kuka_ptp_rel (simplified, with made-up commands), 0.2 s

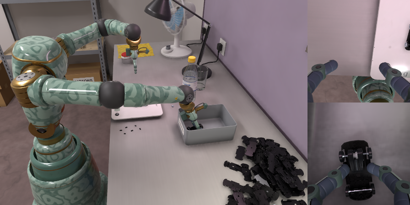R joints 104 22 -118 47 108 -54 101, 621 -176 24, 34 7 -94, 20 -98 0, 17, tips 0 -14 97, 0 13 97. L joints 110 45 -87 107 -80 97 -27, 409 131 140, 0 0 -100, -1 -100 0, 41, tips 0 26 96, 0 -26 97. Torso joints 225. Camera 381 -849 619, 9 82 -56, 99 -12 -2

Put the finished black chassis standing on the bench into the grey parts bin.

R: GRIP(2.1)
R: SET_thumb({thumb_x 0.0, thumb_y -1.9, thumb_z 0.1})
R: SET_index({index_x 0.0, index_y 1.9, index_z 1.0})
